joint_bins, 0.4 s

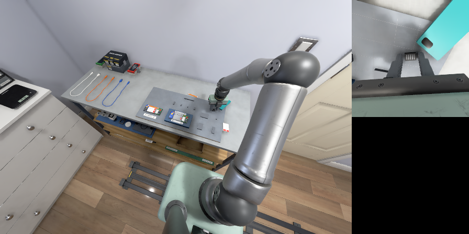R joints 2 43 17 102 -19 38 6, 555 95 27, 0 0 -100, 33 -94 0, 33. Torso joints 490. Base. Camera -3 174 707, 50 18 -85, 34 -94 0

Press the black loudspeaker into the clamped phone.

128 126 129 128 129 130 128 87 128 128 128 128
